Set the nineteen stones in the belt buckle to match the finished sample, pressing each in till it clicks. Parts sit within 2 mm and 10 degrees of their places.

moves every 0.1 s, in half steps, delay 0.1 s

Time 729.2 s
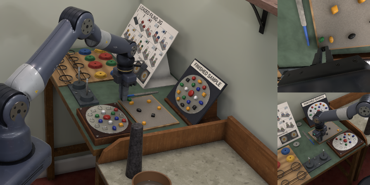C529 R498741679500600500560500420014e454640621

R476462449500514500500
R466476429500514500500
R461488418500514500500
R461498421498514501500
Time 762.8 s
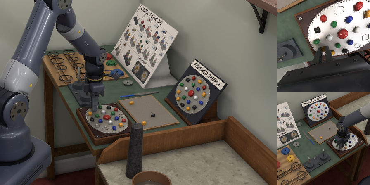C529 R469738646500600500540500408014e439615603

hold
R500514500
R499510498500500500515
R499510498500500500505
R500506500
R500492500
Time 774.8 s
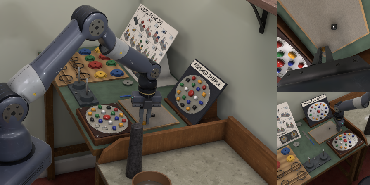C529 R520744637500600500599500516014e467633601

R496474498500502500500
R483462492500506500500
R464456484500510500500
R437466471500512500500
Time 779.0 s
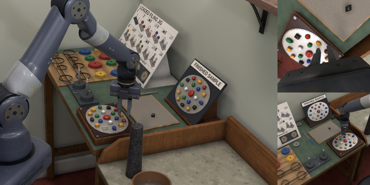C529 R502734635500600499599500487023e453618596

R588516559
R584522556500502500500
R575528550502504499500
R563530541
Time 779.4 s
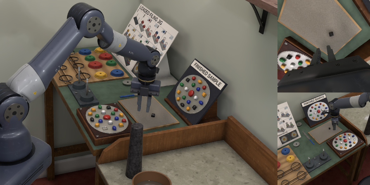C529 R521736648499600499599501485023e464632604

R544528529
R525520518
R511510507
hold
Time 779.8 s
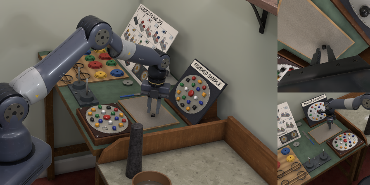C529 R529741654500600500599500485023e470643608

hold
hold
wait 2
R497496499
hold
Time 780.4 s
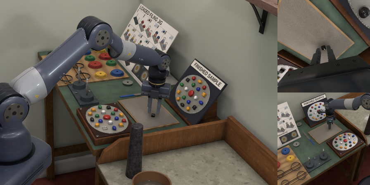C529 R530742654500600500599500485023e471644608

R499498498
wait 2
R499502498
R499510498500502500500
R499518498
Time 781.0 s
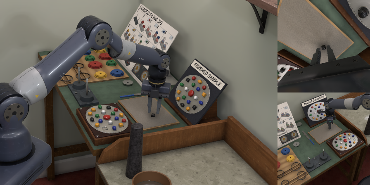C529 R529741654500600500599500484023e470644608

R499518498
R497512499
hold
hold
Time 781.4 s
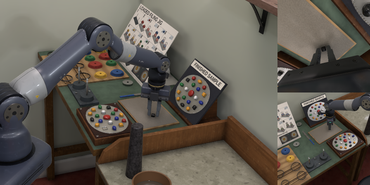C529 R529744654500600500599500484023e471645609

R499500498500500500477
hold
hold
hold
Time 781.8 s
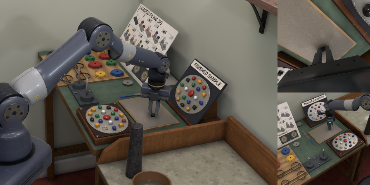C529 R529744654500600500599500484014e471645609

R499498498
R499486498
R495472496
R480464482500490500500
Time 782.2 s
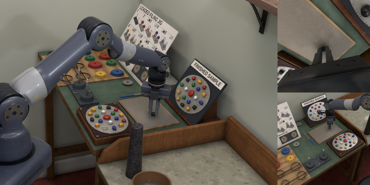C529 R529742654500600500599500484014e471644608

R459464464500480500500
R440466448500476500500
R430474440500476500500
R424482434500476500500
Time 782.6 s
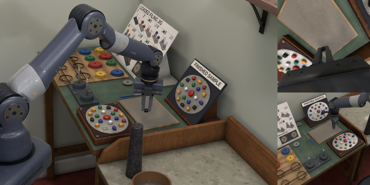C529 R519735645500600500600500498014e465633603

R423490432498476501500
R420494432498476501500
R421502433500476500500
R424506434500476500500
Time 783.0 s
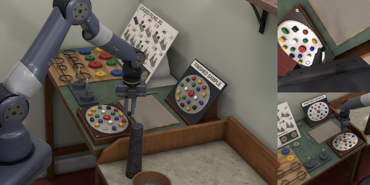C529 R502732631500600500599500516014e454618595

R424506434498476501500
R431508442498476501500
R443510450500476500500
R459514464501482502500
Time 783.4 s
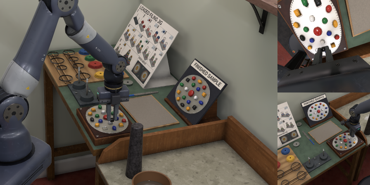C529 R487732618501600500594499534014e445610587

R476516480501490502500
R490514492498496501500
R498510497
hold
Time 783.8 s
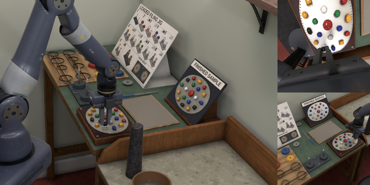C529 R482734614500600500591500540014e442608585

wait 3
R500508500
R500512500
hold
hold
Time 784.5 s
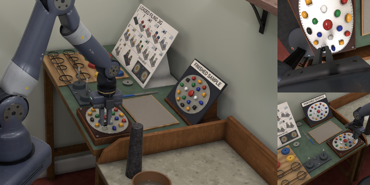C529 R482734614500600500592500540014e443608585

hold
R502514499
R502520499
R500522500
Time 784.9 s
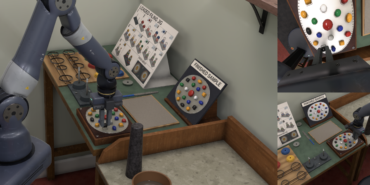C529 R483736614500600500592500540014e444609586

R500522500
R500520500
R499516498
R500516500
